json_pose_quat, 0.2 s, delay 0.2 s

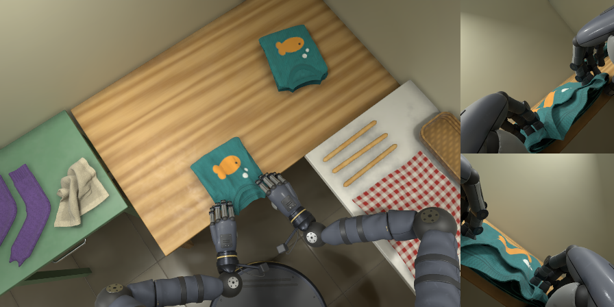R 507 49 808, 56 43 -71, 56 44 70, 23, tips 15 30 124, 21 69 125, 4 68 125, -12 65 122, -28 67 109. L 433 161 803, 70 4 -71, -71 -5 -70, 38, tips 15 -20 125, 21 -73 126, 4 -72 126, -12 -70 122, -28 -73 109. Base. Camera 297 162 1990, 26 -1 -96, -3 -100 0
{"right": {"position": [0.507, 0.049, 0.808], "rotation": [0.168, 0.407, 0.830, 0.341], "gripper": 0.023, "thumb": [0.015, 0.030, 0.124], "index": [0.021, 0.069, 0.125], "middle": [0.004, 0.068, 0.125], "ring": [-0.012, 0.065, 0.122], "little": [-0.028, 0.067, 0.109]}, "left": {"position": [0.433, 0.161, 0.803], "rotation": [0.276, -0.676, 0.632, -0.260], "gripper": 0.038, "thumb": [0.015, -0.020, 0.125], "index": [0.021, -0.073, 0.126], "middle": [0.004, -0.072, 0.126], "ring": [-0.012, -0.070, 0.122], "little": [-0.028, -0.073, 0.109]}, "base": [0.000, 0.000, 0.000]}

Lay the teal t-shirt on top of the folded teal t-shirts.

{"right": {"position": [0.505, 0.048, 0.809], "rotation": [0.168, 0.403, 0.830, 0.346], "gripper": 0.000, "thumb": [0.018, 0.058, 0.113], "index": [0.020, 0.051, 0.120], "middle": [0.004, 0.057, 0.122], "ring": [-0.012, 0.062, 0.122], "little": [-0.028, 0.063, 0.109]}, "left": {"position": [0.432, 0.159, 0.805], "rotation": [0.275, -0.676, 0.632, -0.260], "gripper": 0.015, "thumb": [0.016, -0.031, 0.123], "index": [0.021, -0.064, 0.124], "middle": [0.004, -0.067, 0.125], "ring": [-0.012, -0.066, 0.122], "little": [-0.027, -0.068, 0.109]}}
